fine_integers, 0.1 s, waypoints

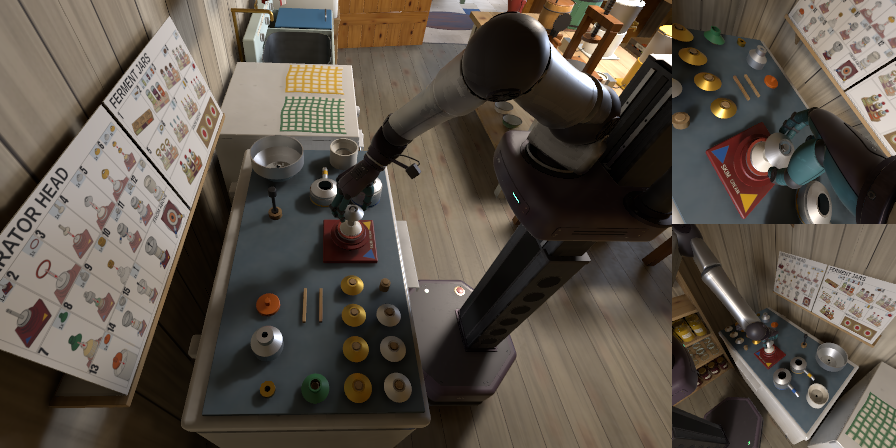R 484 -8 144, 1 1 -100, 88 48 1, 55, tips 15 12 124, 24 82 125, 6 82 125, -10 40 64, -21 40 58. Base. Camera 562 585 801, -4 -64 -77, -100 1 4
48447,-787,14354,-15966,-27054,-250,5516,1479,1193,12420,2360,8210,12529,594,8208,12540,-974,4001,6422,-2146,3976,5753,0,0,0

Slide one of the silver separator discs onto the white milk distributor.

48415,-804,9803,-16024,-27145,-190,5339,1482,1263,12415,2352,8152,12526,596,8152,12456,-987,3996,6501,-2105,3883,5835,49,-68,2
